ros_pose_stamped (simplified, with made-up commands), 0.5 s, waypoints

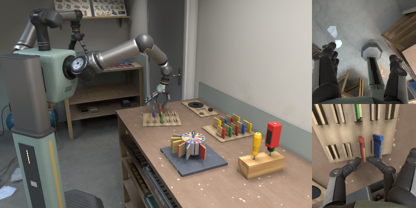R 475 -516 81, -8 14 -99, -43 89 16, 15, tips 0 -16 144, 23 103 129, 0 16 147, -23 103 129. L 606 239 375, 0 0 -100, 0 -100 0, 126, tips 0 76 145, 23 -74 147, 0 -74 147, -23 -74 147. Base. Camera -987 -1121 678, 86 38 -35, 40 -92 -1
right_pose: {position: {x: 0.4753, y: -0.5157, z: 0.0807}, orientation: {x: 0.222, y: -0.972, z: -0.078, w: 0.023}}
right_gripper: {position: 0.0147}
right_thumb: {thumb_x: 0.0000, thumb_y: -0.0164, thumb_z: 0.1445}
right_index: {index_x: 0.0230, index_y: 0.1029, index_z: 0.1290}
right_middle: {middle_x: 0.0000, middle_y: 0.0159, middle_z: 0.1467}
right_ring: {ring_x: -0.0230, ring_y: 0.1029, ring_z: 0.1290}
left_pose: {position: {x: 0.6062, y: 0.2387, z: 0.3752}, orientation: {x: -1.000, y: 0.000, z: 0.001, w: 0.001}}
left_gripper: {position: 0.1261}
left_thumb: {thumb_x: 0.0000, thumb_y: 0.0757, thumb_z: 0.1449}
left_index: {index_x: 0.0230, index_y: -0.0741, index_z: 0.1465}
left_middle: {middle_x: 0.0000, middle_y: -0.0741, middle_z: 0.1465}
left_ring: {ring_x: -0.0230, ring_y: -0.0741, ring_z: 0.1465}
base: {forward: 0.0000, left: 0.0000, turn_left: 0.000}

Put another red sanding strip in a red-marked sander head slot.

right_pose: {position: {x: 0.4754, y: -0.5150, z: 0.0692}, orientation: {x: 0.222, y: -0.972, z: -0.078, w: 0.022}}
right_gripper: {position: 0.0151}
right_thumb: {thumb_x: 0.0000, thumb_y: -0.0162, thumb_z: 0.1445}
right_index: {index_x: 0.0230, index_y: 0.1034, index_z: 0.1284}
right_middle: {middle_x: 0.0000, middle_y: 0.0162, middle_z: 0.1471}
right_ring: {ring_x: -0.0230, ring_y: 0.1034, ring_z: 0.1284}
left_pose: {position: {x: 0.6061, y: 0.2390, z: 0.3753}, orientation: {x: -1.000, y: 0.000, z: 0.001, w: 0.001}}
